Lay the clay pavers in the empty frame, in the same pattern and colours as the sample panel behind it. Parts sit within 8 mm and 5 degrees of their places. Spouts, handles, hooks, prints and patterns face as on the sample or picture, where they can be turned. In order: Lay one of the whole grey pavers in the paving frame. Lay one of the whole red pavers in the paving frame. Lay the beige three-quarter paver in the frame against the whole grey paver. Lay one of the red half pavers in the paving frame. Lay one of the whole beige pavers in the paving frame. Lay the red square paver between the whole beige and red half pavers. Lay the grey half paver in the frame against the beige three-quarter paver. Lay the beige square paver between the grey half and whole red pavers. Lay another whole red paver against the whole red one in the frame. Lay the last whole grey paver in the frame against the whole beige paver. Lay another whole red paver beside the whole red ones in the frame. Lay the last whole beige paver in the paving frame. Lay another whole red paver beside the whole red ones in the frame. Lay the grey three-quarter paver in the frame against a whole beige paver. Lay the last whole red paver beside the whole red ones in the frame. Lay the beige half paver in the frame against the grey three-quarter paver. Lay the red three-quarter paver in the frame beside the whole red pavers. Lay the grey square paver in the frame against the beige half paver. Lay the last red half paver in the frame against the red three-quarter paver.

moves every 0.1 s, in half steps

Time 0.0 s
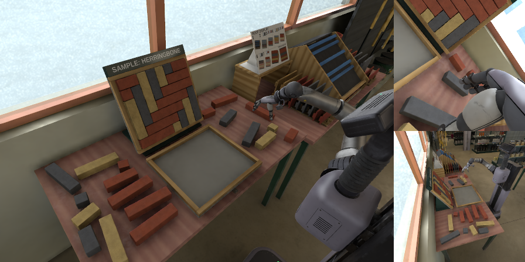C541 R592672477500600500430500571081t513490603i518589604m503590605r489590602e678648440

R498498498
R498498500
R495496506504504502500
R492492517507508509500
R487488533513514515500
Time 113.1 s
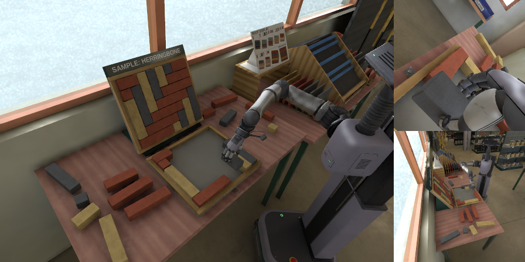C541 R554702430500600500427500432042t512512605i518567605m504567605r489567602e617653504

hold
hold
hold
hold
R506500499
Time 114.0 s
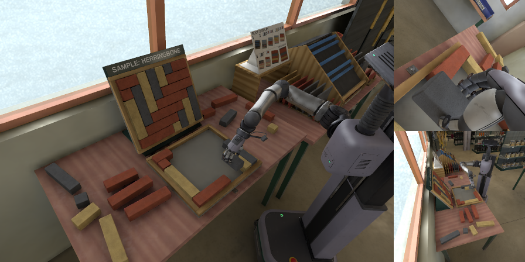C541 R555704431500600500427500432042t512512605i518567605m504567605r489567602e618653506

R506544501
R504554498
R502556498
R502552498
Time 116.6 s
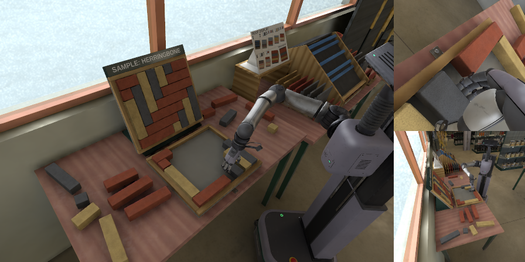C541 R558718431521596520429529436055t513506604i518573605m503573606r489573602e610654496

R517498514
R513498509
hold
Ri500499500m500499499
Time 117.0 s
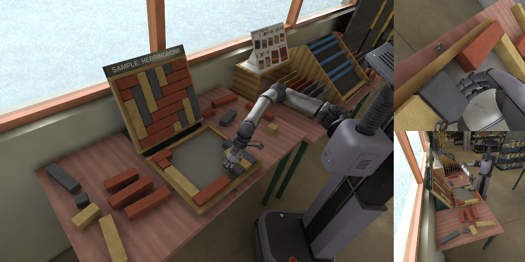C541 R560718433522596520429529436054t513506604i518573605m503573606r489573602e611654498

hold
Ri499498500m500498499
Rm500498500
hold
Ri500498500
hold
R500494496t500492500i500507500m500508500r500508500
R497488492t500490500i500511500m500511500r500509500
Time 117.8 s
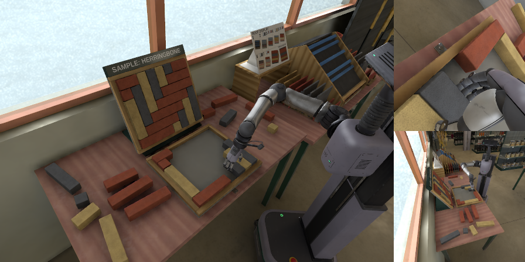C541 R560718433522596520429530436056t512505604i517573605m503574605r489575603e611654498

R495476489498500504500i500511500m500511500e500500500
R495460491491500509500i500504500m500504500
R500454502489500513500
R506456517489498513500
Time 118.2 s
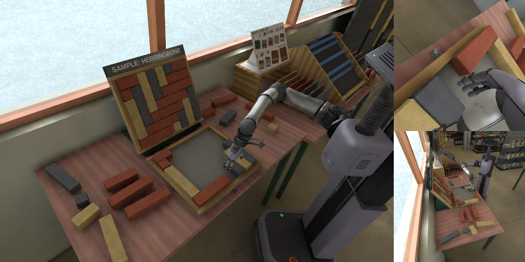C541 R559713432518597517428525435074t512496604i517583606m503583605r489582602e612653499

R518464538489498511500
R532472560489498511500
R552480582489498511500
R568486599489498513500
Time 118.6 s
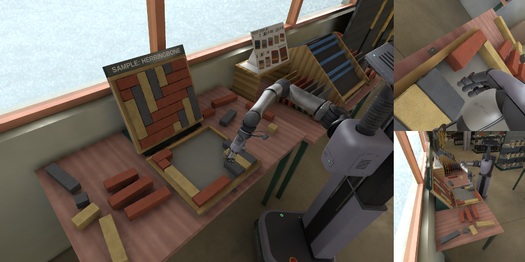C541 R563709440512599511428517433074t512496604i517582606m503583605r489582602e621652509

R583490609489496513500
R591494614489496513500
R597496612489496511500
R597498610491498509500
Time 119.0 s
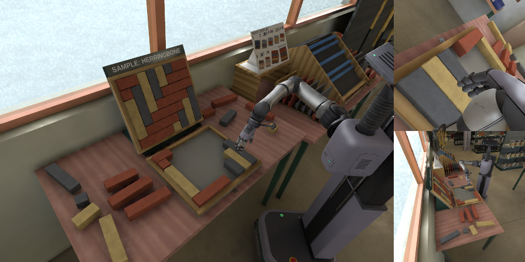C541 R576708458504600505428507431074t512496604i517582606m503583605r489582602e644656523

R600500609491498507500
R602500609493498505500
R602500609495498506500e675536500
R602498607
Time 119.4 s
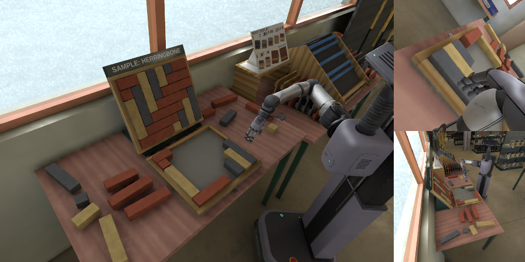C541 R591708475500600501429501430074t512496604i517582606m503583605r489582602e671662527

R602500607
R602498607500498500500
R602500605
R604502605
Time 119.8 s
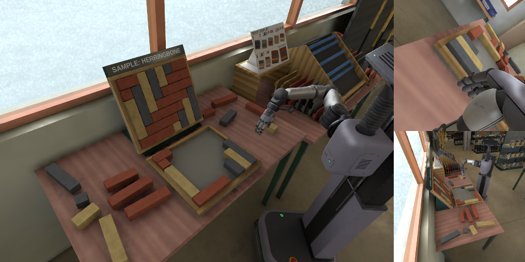C541 R605708489499600500429500429074t512496604i517582606m503583605r489582602e695666521

R600504601500498498500
R595508596
R584510583
R570514567
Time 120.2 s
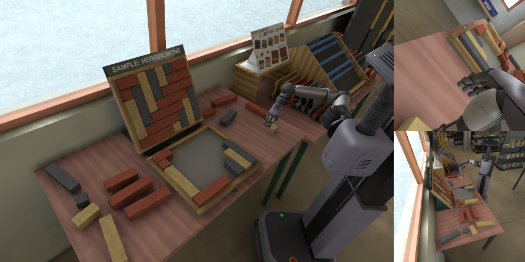C541 R623709507499600500430499429074t512496604i517582606m503583605r489582602e709669513

R551512549
R533510531
R516506518
hold
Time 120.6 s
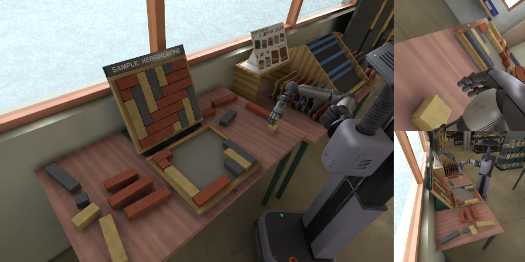C541 R629710514499600500430500429074t512496604i517582606m503583605r489582602e714670509

R502502502
hold
hold
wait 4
R494500497
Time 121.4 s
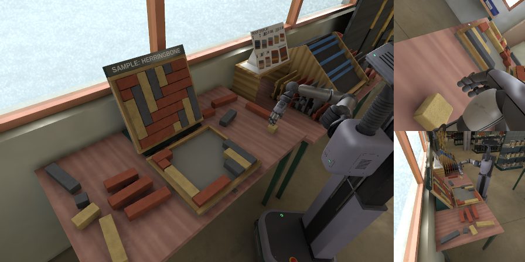C541 R630711514500600500430500429074t512496604i517582606m503583605r489582602e714670509

hold
hold
R496500500
hold
hold
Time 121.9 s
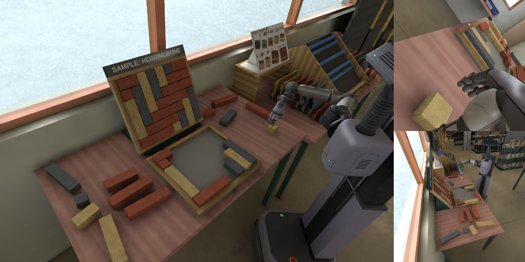C541 R629711514500600500430500429074t512496604i517582606m503583605r489582602e713670509

hold
R498512498500496500500t500503500i500499500m500498500r500499500
R498526498500494500500t500506500i500491500m500490500r500491500
R498542498500494500500t500506500i500490500m500495500
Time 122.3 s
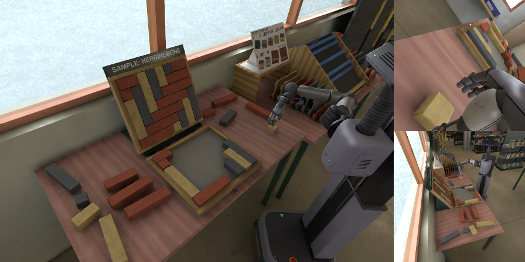C541 R629713514500600500431500427065t513500604i517577606m503577605r489578602e713670510

R498550498t500506500i500497500m500495500r500496500
R500550498t500505500i500497500m500496500r500497500
R500544498500498500500t500510500i500497500
R500534498t500502500i500499499
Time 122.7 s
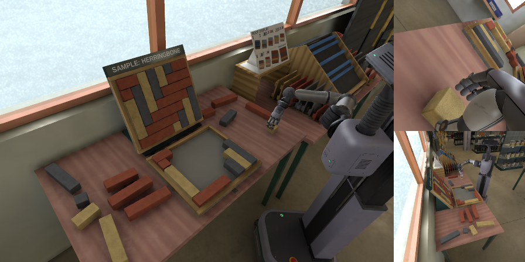C541 R629720514500600500432500427054t513506604i517573606m503573605r489573602e713671510

R498522500t500510500i500497500m500497500
R498512498t500498500i500501500m500499500
Rm500501500
Rt500495500m500501500
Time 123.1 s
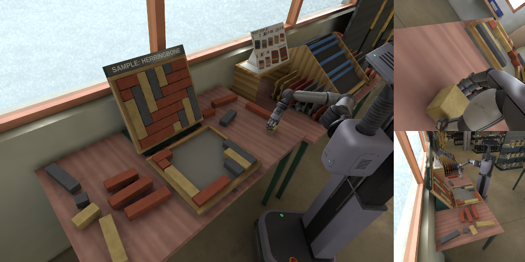C541 R629723514500600500433500426052t513508604i517572606m503572605r489573602e712671510

hold
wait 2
Rt500505500i500496500m500495500r500495500
hold
Rt500505500i500496500m500495500
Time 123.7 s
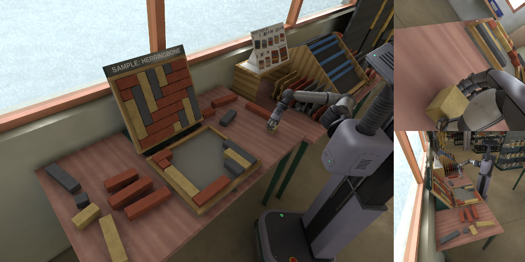C541 R629723514500600500432500426047t513510605i517570606m503569605r489569602e712671510

Rt500504500i500496500m500501500r500495500
Rt500499500i500496500r500495500
Rt500506500m500498500r500498500
Rt501522496i500489498m500492498r500497499
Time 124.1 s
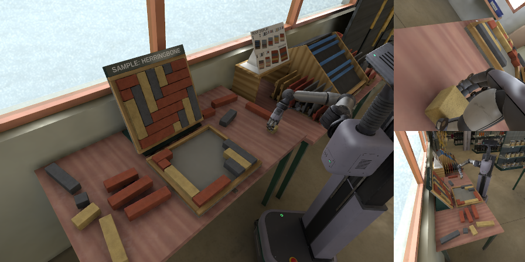C541 R629723514500600500432500426046t513509605i517568606m503569605r489566603e712671510

Rt503537489i500482496m500488497r501495499
R498498500t503540486i500479495m500489497r501494499
R498492498t503540486i500477495m500487497
R498486498
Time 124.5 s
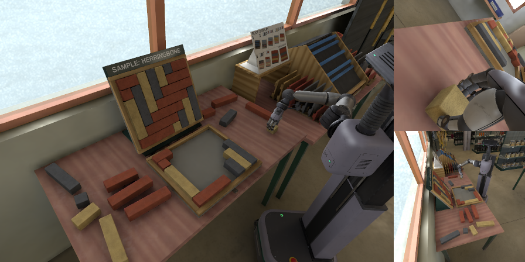C541 R629723514500600500432500426042t514512605i517567605m503567605r490566602e712671510

R498476498
R500464498
R500450498
R492434497500502500500e498500502
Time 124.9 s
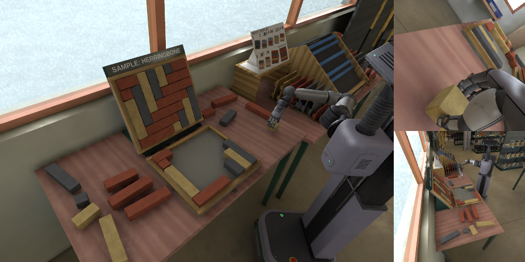C541 R629719514500600500433500426042t514512605i517567605m503567605r490566602e713670510

R478424496500506500500
R454422493500512500500
R429428491500520500500
R399440486500528500500
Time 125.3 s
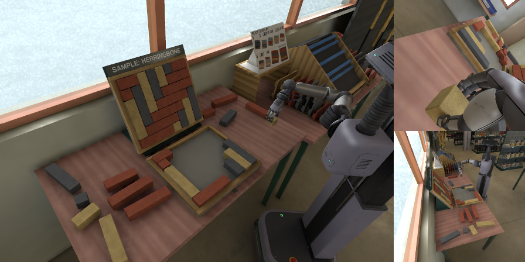C541 R622706513500600500427500431042t514512605i517567605m503567605r490566602e709669513

R375456479500536500500
R360472472500542500500t501539485m501487497
R353486463500546500500
R352494455502548502500
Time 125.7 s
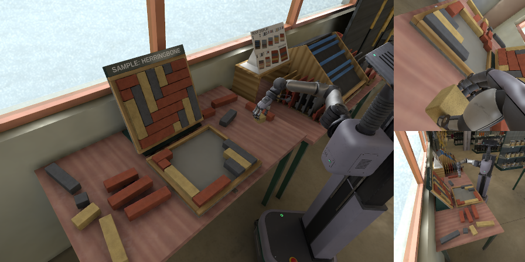C541 R601702510501600500414501449042t514512605i518567605m504567605r490567602e695665521

R355496445502550502500
R362498438502552502500
R369498428500554502500
R380498419500554502500
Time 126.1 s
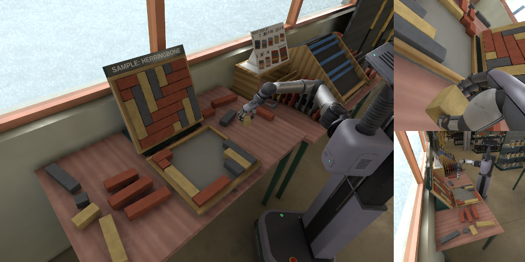C541 R582702502501600500404501471042t513512604i518567605m504567605r490567602e676661527

R388498412500554502500
R399498403500554502500
R410498396502554502500
R421496387502554504500
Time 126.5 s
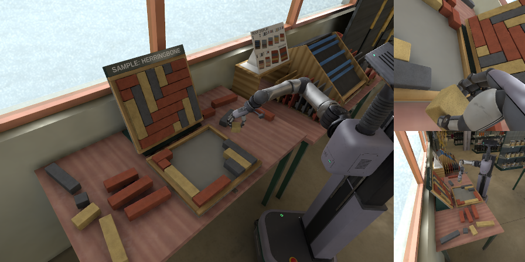C541 R564702486501600500400501503042t513512604i518567605m504567605r490567602e654658526

R430496380502554504500
R441496373500554504500
R451496364500554502500e357490419
R462496357500554502500
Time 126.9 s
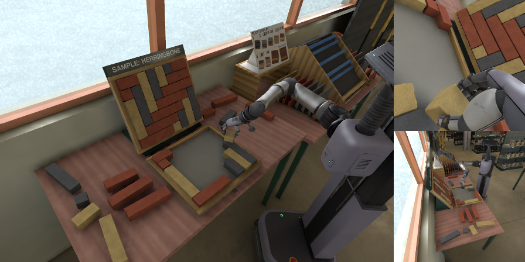C541 R554702467500600500405500531042t513512604i518567605m504567605r490567602e632655517

R475496351500552502500
R486498346500552502500
R494496345500550502500e391496364
R501496347500546502500e406500358
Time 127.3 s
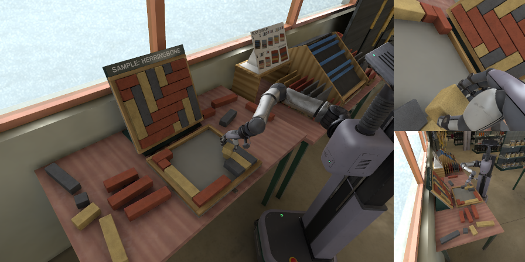C541 R551702444500600500417500556042t513512604i518567605m504567605r490567602e612654499

R509496356500542500500e426494362
R513498373500536500500e446478374
R515498395500528500500e463466388
R514496423500520502500e478464415
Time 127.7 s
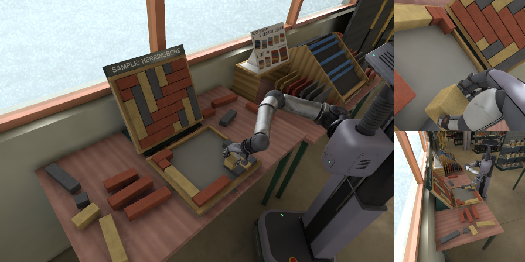C541 R553702424500600500429500571042t513512604i518567605m504567605r490567602e601652478

R509496451500512502500e490470445
R507496473500508502500e495480467
R503498488500504500500e498488482
hold
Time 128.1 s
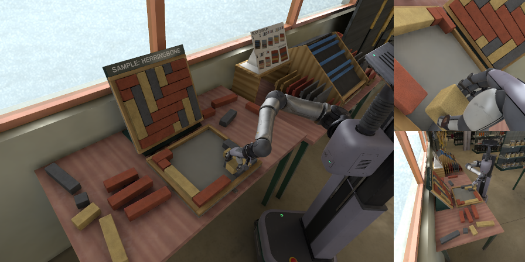C541 R553702420500600500433500574042t513512604i518567605m504567605r490567602e600648471

hold
hold
Rt500539486
hold
hold
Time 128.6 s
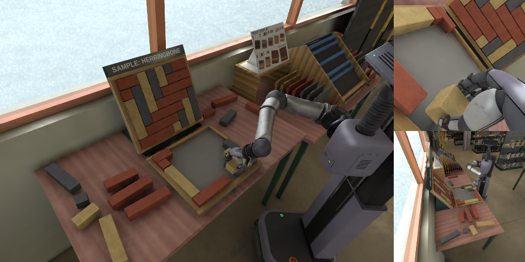C541 R553702420500600500433500574042t512512604i518567605m504567605r490567602e600648471

R504496498
R506496499
hold
hold
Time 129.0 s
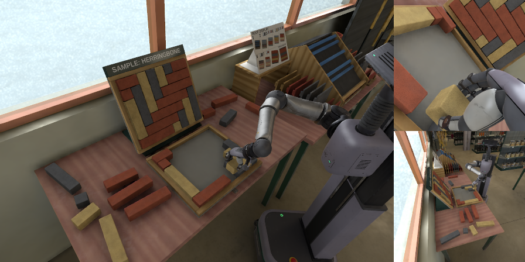C541 R554702420500600500433500574042t512512604i518567605m504567605r490567602e600648471

hold
R502496500
Rt503539486
hold
R502498498
R498506498502498496500
R496516498505496494500
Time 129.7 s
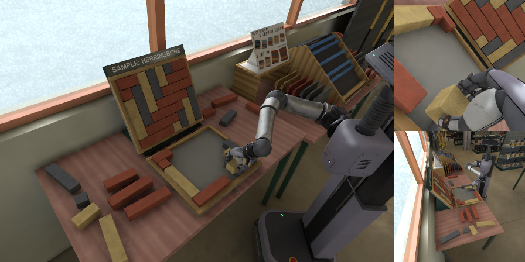C541 R554702420500600500433500574042t512512604i518567605m504567605r490567602e600648471

R494538497507496495500
R496556498504496496500
R500566500e493538491
R502566500e494538495
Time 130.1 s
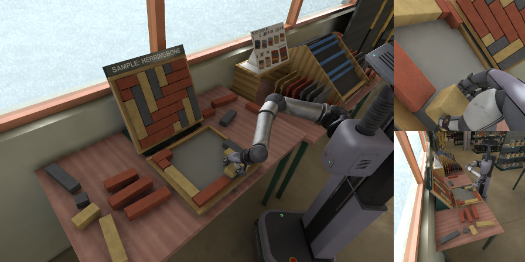C541 R553711420503600503431500572042t512512604i518567605m504567605r490567602e599651469

R502558500
R502546498
R503530494
R505520492
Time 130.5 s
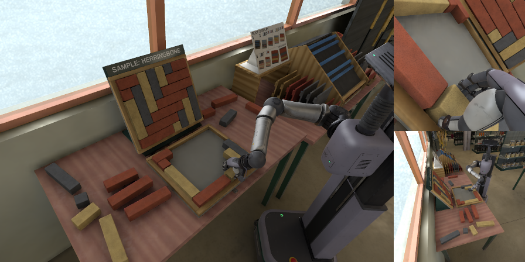C541 R553719420503600503431500572042t512512604i518567605m504567605r490567602e599655468

R505514492
R505510494t504539486
hold
hold
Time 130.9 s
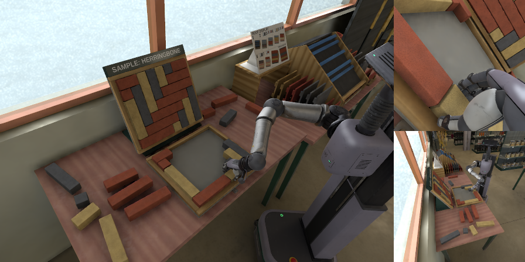C541 R553720419503600503431500572042t513512604i518567605m504567605r490567602e599656467

R502500498
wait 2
R502502498t501521496i499488498m500493499r500497499
Rt501500500i500499500m500499500r500499500
Rt500499500i500501500m500501500r500502500
Rt500498500i500503500m500503500r500503500
Rt500497500i500504500m500504500r500504500
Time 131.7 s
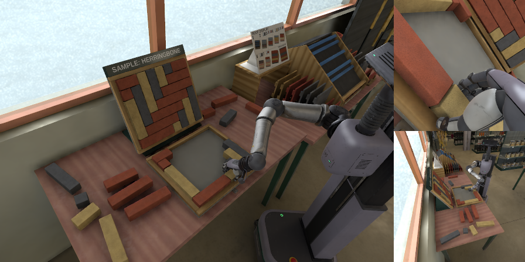C541 R553721419503600503431500572047t513510605i518570605m504569605r490569602e599656467

Rt500490499i500508500m500508500r500507500
R502494498t500482499i500515500m500515500r500515500
R500484498t500481498i500511500m500512500r500512500
R500464498t500489499i500504500m500505500r500507499
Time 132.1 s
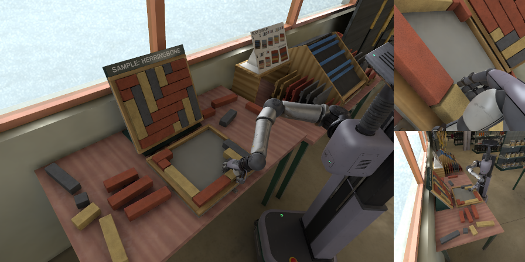C541 R553720419503600503431500572075t513495604i518584606m504582606r489582603e599656467

R502450502t500499501
R503446512500496500500t500504501i500499500
R505450529500492500500e510474539
R508458555500484500500e519478570
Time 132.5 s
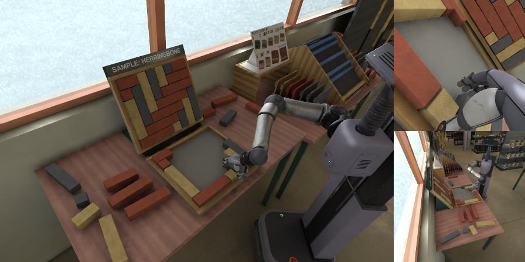C541 R553713420503600503430500571076t513494604i518582606m504582606r489583602e599652470

R514464582500476500500e530480598
R519474608500468500500e548480625
R525482627500462500500t500501500e568484644
R530490638498460502500e587494652
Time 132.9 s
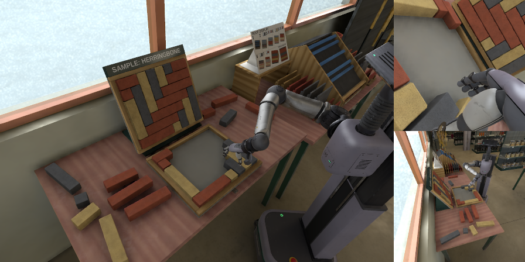C541 R555708435502600503420500560073t513496605i518582606m504582606r489583602e605649487

R534494642498458502500e605502649
R538496643498456502500e622510641
R542498641500456500500e638518631
R544498639500456500500
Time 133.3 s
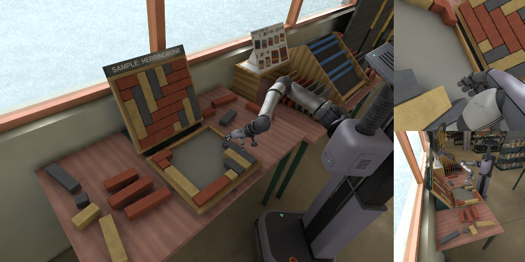C541 R561708458501600502408500540073t513497605i518582606m504582606r489583602e623649510

R548498640500456500500
R550498640498456500500
R554498638498456500500
R558500637498456500500
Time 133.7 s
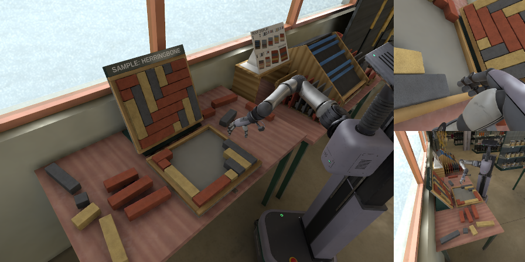C541 R568708479501600501401500517073t513497605i518582606m504582606r489583602e648655524

R561500635500456502500
R563500635500456502500
R565500633500454500500
R569498632500454500500e608540489
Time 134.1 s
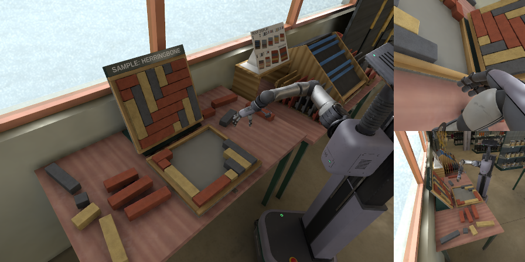C541 R578708501500600501400500493073t513497605i518582606m504582606r489583602e672664527

R571498630500454500500e586528487
R576498626500454500500e570524485
R578498625500454500500
R580496623500454500500
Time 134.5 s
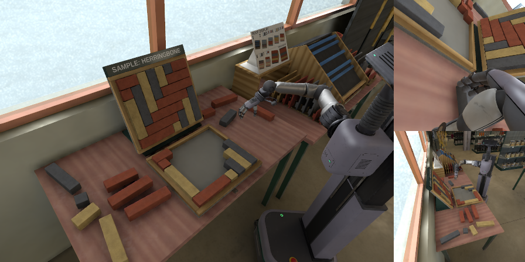C541 R589708521500600500405500470073t513497605i518582606m504582606r489583602e684668525

R584498619500454502500
R587500617502454502500
R589502616502456500500
R586506607502458500500
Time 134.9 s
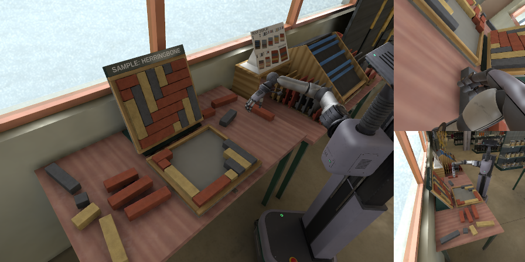C541 R603708540500600500415500448073t513497605i518582606m504582606r489583602e688671523

R581510597500462500500
R570512580500468500500
R556512562502474500500
R538510542502482500500
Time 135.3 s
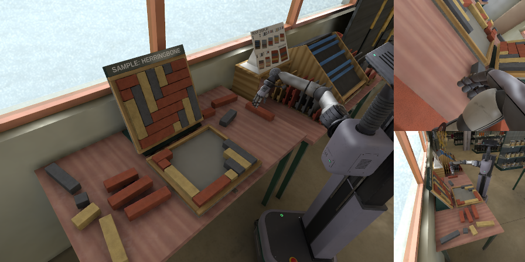C541 R615710554499600499426499433073t513497605i518582606m504582606r489583602e686670524

R524508525502488498500
R513504511
hold
hold
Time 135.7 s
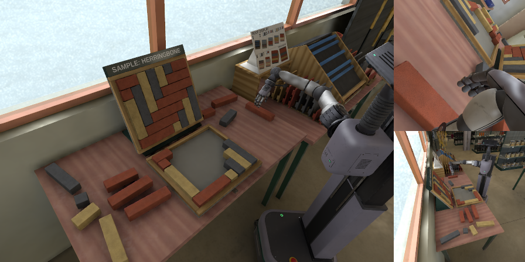C541 R618711557500600500429500429073t513497605i518582606m504582606r489583602e685669524

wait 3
R498498498
R496498498
hold
R496500498
